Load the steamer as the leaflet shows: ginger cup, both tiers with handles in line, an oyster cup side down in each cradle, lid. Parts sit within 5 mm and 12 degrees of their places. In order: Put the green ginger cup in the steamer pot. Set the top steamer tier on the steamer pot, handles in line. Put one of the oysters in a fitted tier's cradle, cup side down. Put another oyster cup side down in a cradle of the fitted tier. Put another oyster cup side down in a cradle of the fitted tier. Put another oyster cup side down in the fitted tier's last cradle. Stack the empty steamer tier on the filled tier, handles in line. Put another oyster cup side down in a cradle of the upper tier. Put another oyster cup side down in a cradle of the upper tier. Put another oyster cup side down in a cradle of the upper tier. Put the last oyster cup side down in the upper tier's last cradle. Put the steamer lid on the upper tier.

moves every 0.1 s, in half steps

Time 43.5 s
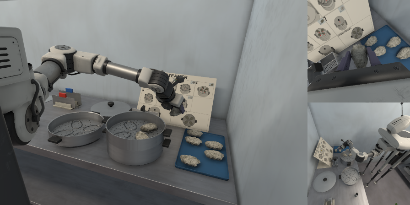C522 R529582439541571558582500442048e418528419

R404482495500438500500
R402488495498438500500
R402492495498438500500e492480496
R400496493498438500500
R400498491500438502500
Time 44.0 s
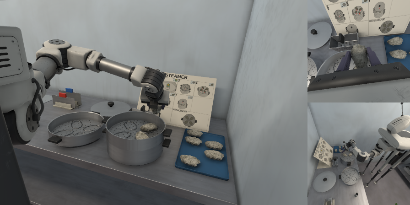C522 R504579438507571571600499491048e414523418

R400502489498438502500e494492498
R400504489498440502500e498470490
R406510489498442500500e494470490
R416514490500448502500e496474492
R434516491498460502500e498476492
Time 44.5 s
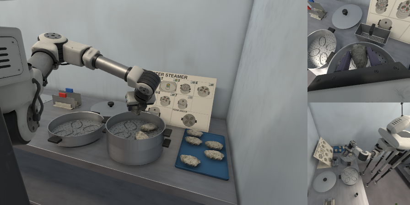C522 R480582435473570566592500538048e412518416

R454512494498472502500e498482494
R476506495498484500500e500490496
R492504498e502500500
hold
R502500500500500500500
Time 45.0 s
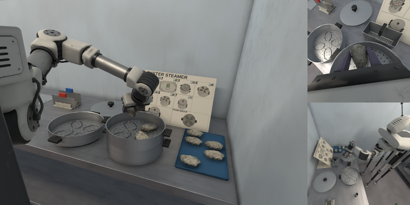C522 R476583435466571562588501547048e411516415

R502504500
R500526500
R500550500
R498560500
R500556500
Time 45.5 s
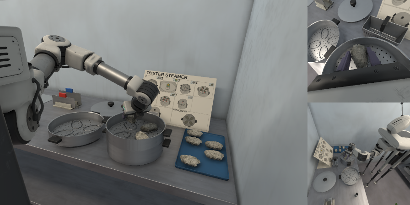C522 R476593435466571562588501547048e413520417

R500544500
R500534500500500500514
R500520500
R500510500
hold
